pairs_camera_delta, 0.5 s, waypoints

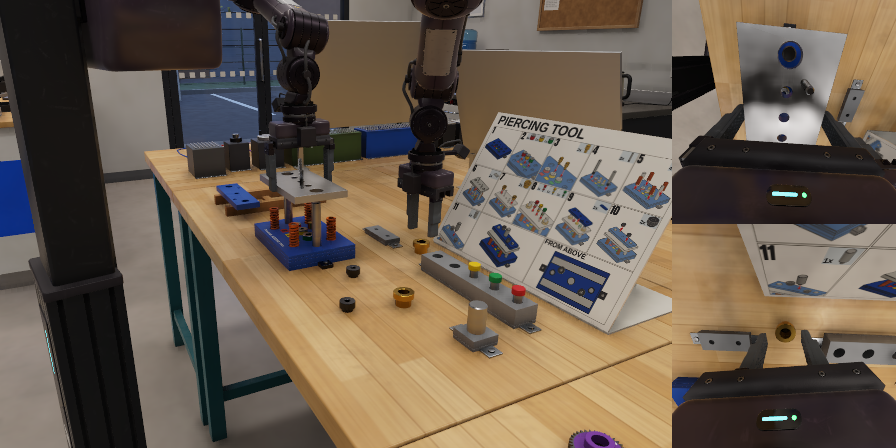R 174 5 1047, 1 94 33, 55 27 -79, 48. L -70 -85 1048, 1 95 32, 90 -15 41, 108. Base. Camera 403, -1 -94 -33

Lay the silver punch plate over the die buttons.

R: position x=+0 y=+0 z=+0 rotation rx=-0.1 ry=+0.2 rz=+0.2 | L: position x=-1 y=+13 z=+6 rotation rx=+0.3 ry=+0.6 rz=+0.0 grip=-16 | base forward=+0 left=+0 turn_left=+0.0
